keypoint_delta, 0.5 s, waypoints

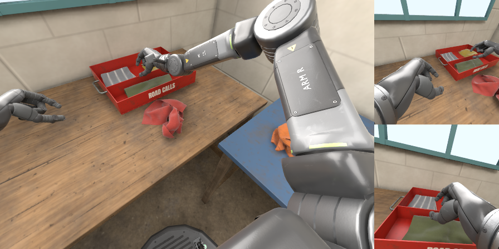R -177 354 592, -65 74 17, -34 -49 80, 20, tips 15 23 125, 15 71 126, 7 43 74, -10 40 66, -21 39 59. L -339 323 302, 47 75 47, 54 18 -83, 17, tips 15 -24 124, 15 -69 125, 6 -44 74, -10 -40 66, -21 -39 59. Base. Head -28 44. Camera 1298, 4 77 64, 100 -6 0

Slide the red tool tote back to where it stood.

R508567448500493447492506439t500500500i500500500m500500500r500500500l501500499 L500500500497499504501501497t500500500i501500499m500500499r500500499l500500500 B501500500
